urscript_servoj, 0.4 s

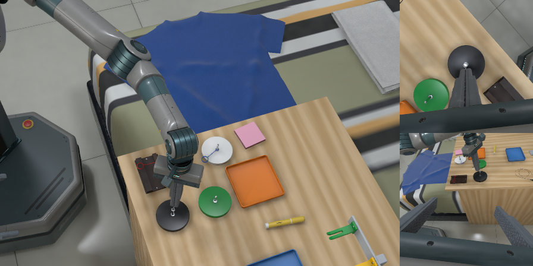R joints 34 54 5 123 -79 93 4, 518 -306 319, 35 68 -65, 75 -62 -25, 128. L joints 69 3 -51 50 -125 92 -37, 787 19 69, 7 -18 -98, -95 -31 -1, 0. Torso joints 703. Camera 1118 -542 1539, -23 46 -86, 85 53 6
servoj([0.5896, 0.9491, 0.0842, 2.1406, -1.3859, 1.6296, 0.0670]) # right
rq_move(0) # right
servoj([1.1973, 0.0563, -0.8974, 0.8680, -2.1749, 1.6042, -0.6375]) # left
rq_move(254) # left
set_torso([0.703])

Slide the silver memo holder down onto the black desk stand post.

servoj([1.1914, 0.0580, -0.8994, 0.8717, -2.1761, 1.6003, -0.6362]) # left
rq_move(255) # left
